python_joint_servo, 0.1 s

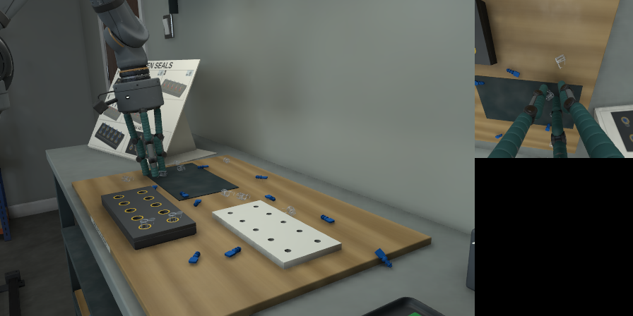R joints 44 -80 36 108 -22 41 -12, 488 82 32, 8 -8 -99, -72 68 -11, 27. Torso joints 762. Base. Camera 223 -794 278, 47 85 -25, 87 -49 -4
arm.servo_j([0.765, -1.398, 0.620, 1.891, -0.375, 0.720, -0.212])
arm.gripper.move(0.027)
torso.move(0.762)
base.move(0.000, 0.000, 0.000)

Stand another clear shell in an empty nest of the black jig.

arm.servo_j([0.757, -1.388, 0.580, 1.893, -0.378, 0.763, -0.238])
arm.gripper.move(0.025)
